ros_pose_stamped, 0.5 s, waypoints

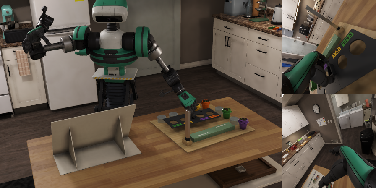R 558 -232 541, 68 51 -53, 59 -80 -2, 96, tips 15 -12 123, 21 106 124, 4 106 125, -13 107 122, -28 104 102. L 360 543 75, -18 33 -93, -85 -52 -2, 22, tips 15 -21 124, 16 -73 125, 7 -45 63, -10 -43 56, -22 -42 51. Base. Camera 2175 525 983, -91 -14 -39, -13 99 -4
right_pose: {position: {x: 0.5575, y: -0.2320, z: 0.5412}, orientation: {x: -0.833, y: -0.269, z: -0.457, w: 0.160}}
right_gripper: {position: 0.0960}
right_thumb: {thumb_x: 0.0149, thumb_y: -0.0121, thumb_z: 0.1231}
right_index: {index_x: 0.0211, index_y: 0.1057, index_z: 0.1242}
right_middle: {middle_x: 0.0040, middle_y: 0.1063, middle_z: 0.1253}
right_ring: {ring_x: -0.0125, ring_y: 0.1067, ring_z: 0.1216}
right_little: {little_x: -0.0281, little_y: 0.1044, little_z: 0.1022}
left_pose: {position: {x: 0.3596, y: 0.5427, z: 0.0746}, orientation: {x: -0.857, y: 0.479, z: 0.162, w: 0.103}}
left_gripper: {position: 0.0222}
left_thumb: {thumb_x: 0.0152, thumb_y: -0.0215, thumb_z: 0.1241}
left_index: {index_x: 0.0155, index_y: -0.0726, index_z: 0.1251}
left_middle: {middle_x: 0.0067, middle_y: -0.0448, middle_z: 0.0627}
left_ring: {ring_x: -0.0101, ring_y: -0.0431, ring_z: 0.0556}
left_little: {little_x: -0.0219, little_y: -0.0417, little_z: 0.0506}
base: {forward: 0.0000, left: 0.0000, turn_left: 0.000}

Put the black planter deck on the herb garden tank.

right_pose: {position: {x: 0.5574, y: -0.2327, z: 0.5410}, orientation: {x: -0.832, y: -0.268, z: -0.458, w: 0.160}}
right_index: {index_x: 0.0211, index_y: 0.1056, index_z: 0.1243}
right_ring: {ring_x: -0.0126, ring_y: 0.1067, ring_z: 0.1216}
left_pose: {position: {x: 0.3543, y: 0.4473, z: 0.1087}, orientation: {x: -0.689, y: 0.698, z: 0.127, w: 0.146}}
left_gripper: {position: 0.0071}
left_thumb: {thumb_x: 0.0163, thumb_y: -0.0406, thumb_z: 0.1193}
left_index: {index_x: 0.0172, index_y: -0.0528, index_z: 0.1201}
left_middle: {middle_x: 0.0067, middle_y: -0.0448, middle_z: 0.0626}
left_ring: {ring_x: -0.0102, ring_y: -0.0434, ring_z: 0.0554}
left_little: {little_x: -0.0211, little_y: -0.0409, little_z: 0.0512}
